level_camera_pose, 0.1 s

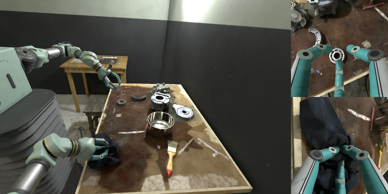R -164 539 416, 54 65 53, 84 -38 -39, 2, tips 0 -8 148, 7 6 148, -8 7 148. L -178 405 815, 70 69 -17, 1 -25 -97, 35, tips 0 26 147, 22 -13 147, -22 -13 147. Camera 556, 3 51 86, 100 -5 0
R459635354554565553584462461002t500500500i500500500m500500500 L455601454570569483501475403035t500500500i500500500m500500500

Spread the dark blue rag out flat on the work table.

R460631354554566553584462461028t500525484i471481475m529481476 L455601451571567479494475403044t500505499i505498500m495498500
